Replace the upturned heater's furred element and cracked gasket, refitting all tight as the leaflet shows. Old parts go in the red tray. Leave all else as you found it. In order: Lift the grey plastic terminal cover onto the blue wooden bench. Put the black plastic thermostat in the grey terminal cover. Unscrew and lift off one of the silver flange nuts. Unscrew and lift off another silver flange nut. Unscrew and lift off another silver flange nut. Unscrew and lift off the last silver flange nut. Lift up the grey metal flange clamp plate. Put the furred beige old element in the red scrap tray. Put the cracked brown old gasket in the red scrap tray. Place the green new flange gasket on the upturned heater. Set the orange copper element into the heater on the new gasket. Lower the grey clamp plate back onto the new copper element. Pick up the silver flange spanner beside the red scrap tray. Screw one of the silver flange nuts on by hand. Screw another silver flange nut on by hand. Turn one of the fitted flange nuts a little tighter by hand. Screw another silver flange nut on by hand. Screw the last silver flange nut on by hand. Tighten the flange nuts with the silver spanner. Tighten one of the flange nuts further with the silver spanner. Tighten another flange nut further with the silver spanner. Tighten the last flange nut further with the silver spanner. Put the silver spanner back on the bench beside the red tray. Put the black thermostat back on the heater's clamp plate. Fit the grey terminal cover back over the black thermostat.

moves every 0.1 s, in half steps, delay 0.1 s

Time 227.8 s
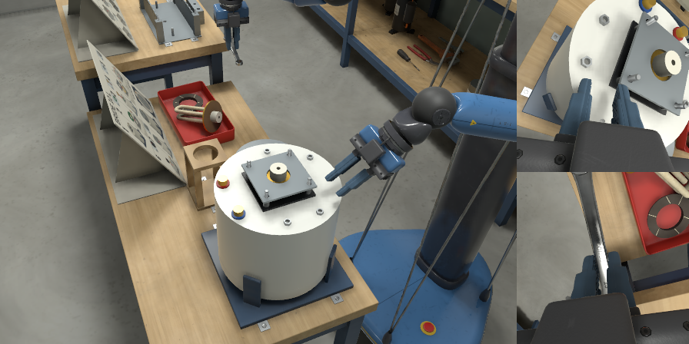C544 R481694587500600500403501475013e549627546 L538673419433572484440459568026e657638432

L496500484564416477500
L492498484558412477500
L488500486551408475500
L488500488547406473500
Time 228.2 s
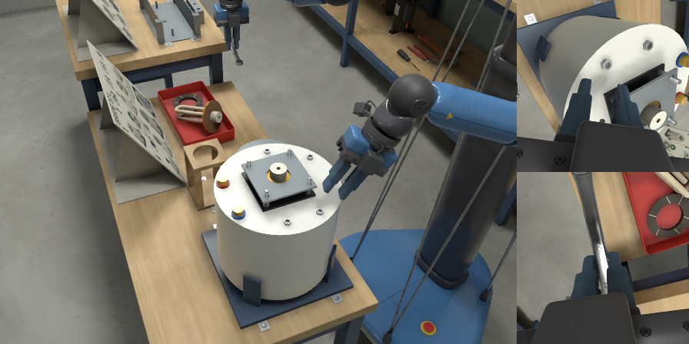C544 R481694587500600500403501475013e549627546 L537672415455589489411455494026e641639431

L488500488539404471500
L490500488531402469500
L492498492525400469500
L492500494517406470500
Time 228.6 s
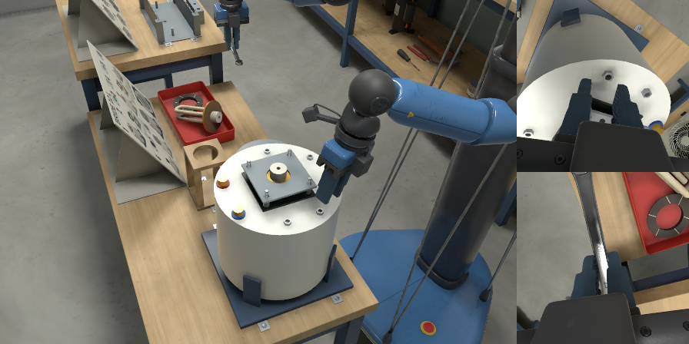C544 R481694587500600500403501475013e549627546 L534673413483598495437485424026e621636427

L490506492510438480500
L488512490504472492500
hold
L500500498500498500500
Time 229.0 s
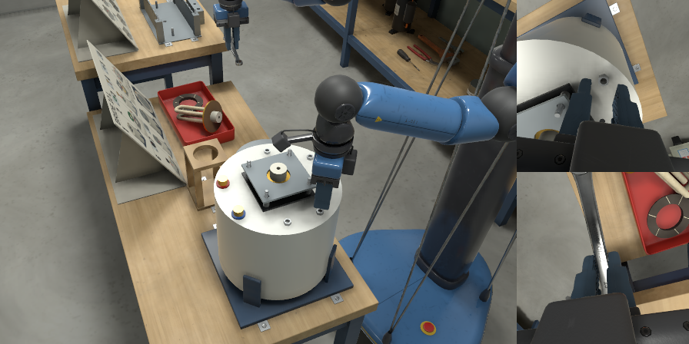C544 R481694587501600500403501475013e549627546 L532674411500600500479500402026e609631425

L502500500
hold
hold
hold
